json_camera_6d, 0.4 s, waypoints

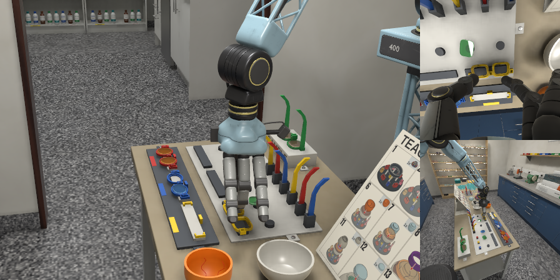R 62 112 1114, -2 92 39, 10 39 -92, 48, tips 0 -37 176, 30 125 157, 0 35 178, -30 122 160. Base. Camera 630, 3 -91 -41
{"arm": {"position": [0.062, 0.112, 1.114], "rotation": [0.995, -0.015, 0.100, 0.098, 0.387, -0.917], "gripper": 0.048, "thumb": [0.000, -0.037, 0.176], "index": [0.030, 0.125, 0.157], "middle": [0.000, 0.035, 0.178], "ring": [-0.030, 0.122, 0.160]}, "base": [0.000, 0.000, 0.000]}

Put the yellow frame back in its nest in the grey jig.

{"arm": {"position": [0.065, 0.117, 1.101], "rotation": [0.697, -0.277, 0.661, 0.717, 0.290, -0.634], "gripper": 0.048, "thumb": [0.000, -0.037, 0.176], "index": [0.030, 0.125, 0.157], "middle": [0.000, 0.035, 0.178], "ring": [-0.030, 0.125, 0.156]}, "base": [0.000, 0.000, 0.000]}
